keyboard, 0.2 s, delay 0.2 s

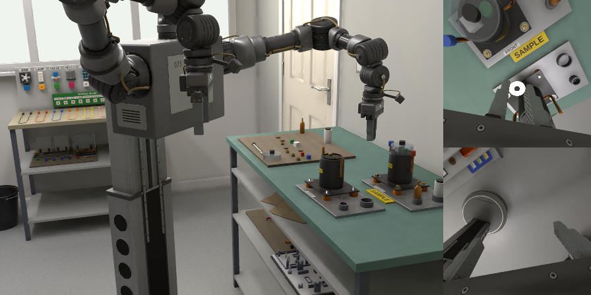R -54 273 1155, 0 100 0, -7 0 -100, 110. L 494 461 1685, 0 100 0, -52 0 -85, 24. Base. Camera 666, -1 28 96, 100 3 0

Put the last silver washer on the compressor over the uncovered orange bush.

L> a11 f38 s15 q2 x5
